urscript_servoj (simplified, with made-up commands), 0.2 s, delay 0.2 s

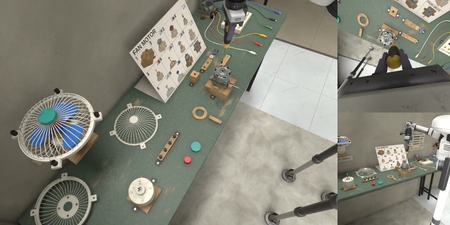R joints 56 110 -78 85 -71 102 -5, 770 -93 306, 1 0 -100, 62 -78 1, 31. Torso joints 630. Base. Camera 563 596 913, 31 -39 -87, -84 -53 -6
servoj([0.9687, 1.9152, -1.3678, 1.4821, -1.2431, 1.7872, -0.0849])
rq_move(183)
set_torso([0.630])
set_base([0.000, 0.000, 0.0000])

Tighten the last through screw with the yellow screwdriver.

servoj([1.0381, 1.8724, -1.2845, 1.5999, -1.2526, 1.8340, -0.9295])
rq_move(205)
set_base([0.000, 0.000, 0.0001])
